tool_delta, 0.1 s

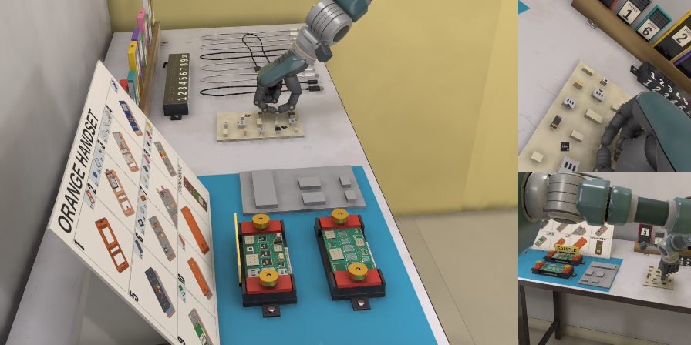R 23 597 1164, -1 100 0, -100 -1 -1, 0, tips 17 36 107, 19 54 108, 7 43 73, -10 40 65, -21 39 59. Base. Camera 616, -1 54 84, 100 2 0

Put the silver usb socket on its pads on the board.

R500500500500500500500t500502499i500498499m500500498r500500498l500500499 B500500500
